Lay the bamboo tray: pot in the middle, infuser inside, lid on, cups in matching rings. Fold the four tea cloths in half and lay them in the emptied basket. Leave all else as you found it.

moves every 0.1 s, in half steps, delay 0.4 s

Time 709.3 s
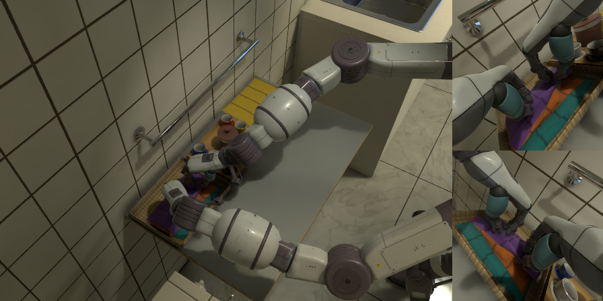C551 R465810460478597504404477517008t521544653i530572654m506572654e591728521 L449810440488597519554522419007t521456654i530428654m506428654e570774365

hold
L500500500
hold
hold
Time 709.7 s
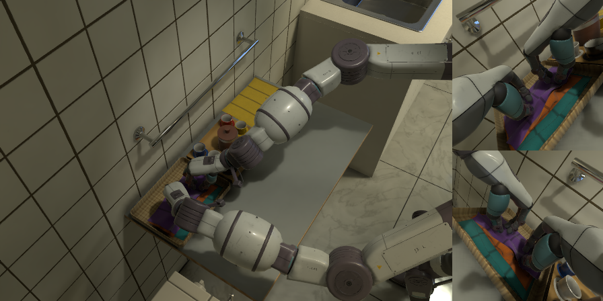C551 R466812459478597504404478517008t521544653i530572654m506572654e591729521 L450811439488597519554522419007t521456654i530428654m506428654e571775364

R500494500 L500496500
R500488500 L500490500
R500480500 L500482500
R500474502t500498500i500502500m500503500 L502476498t500502500i500499500m500498500
R505470503i500503500 L502472498t500503500i500498500m500497500
R511472504498502498500i500502500 L503472495498498500500t500501499i500499500m500499500
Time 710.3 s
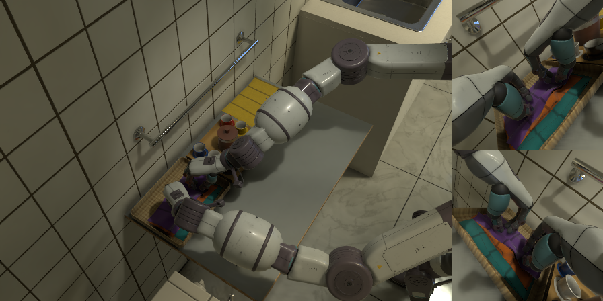C551 R467812459478597504404478517008t521544653i530572654m506572654e591729521 L450811439488597519554522419007t521456654i530428654m506428654e571775364

R515474506497504496500t500496500i500504500m500503500 L505472493496496499500t500504499i500496500m500496500
R518476510499506494500t500498500i500502500m500502500 L506474489495494497500t500501500i500498500m500499500
R521480507499506494500t500495500i500505500m500505500 L506476489495494497500t500505500i500495500m500495500
R521484507499506494500t500498500i500502500m500502500 L504480487495496497500t500503500i500498500m500498500
